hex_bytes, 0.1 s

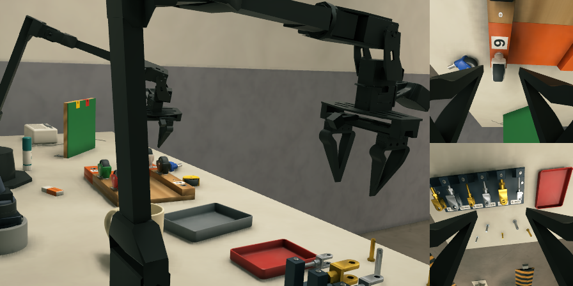R 211 171 718, -2 100 4, -50 -4 87, 66. L -171 273 1472, -15 96 24, -88 -2 -47, 48. Camera 1190, 1 18 98, 100 -5 0

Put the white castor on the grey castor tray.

8008008008008008000007E97F6888808809802450
